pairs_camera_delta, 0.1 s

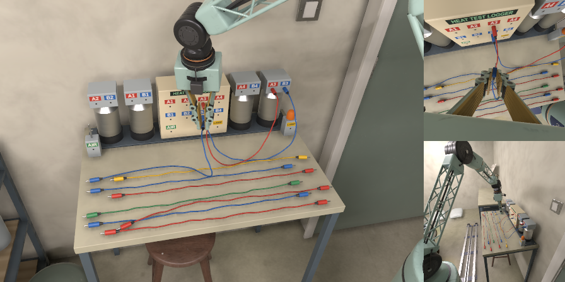R -27 -61 1118, 3 64 77, 99 7 -10, 12. Base. Camera 847, 4 -77 -63

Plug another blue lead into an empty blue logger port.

position x=-29 y=+10 z=+44 rotation rx=+1.4 ry=-8.4 rz=-4.3 grip=-12
